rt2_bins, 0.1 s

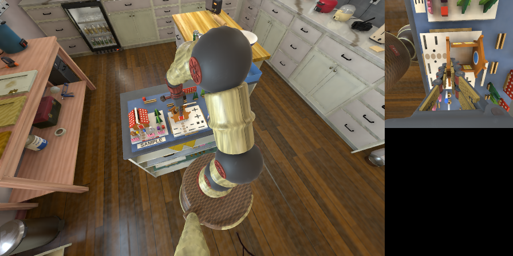R 479 -107 146, -2 -4 -100, 94 -34 0, 6. Base. Camera 29 149 836, 39 -31 -87, -62 -79 0

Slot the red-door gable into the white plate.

0 127 128 125 128 128 128 255 128 128 128
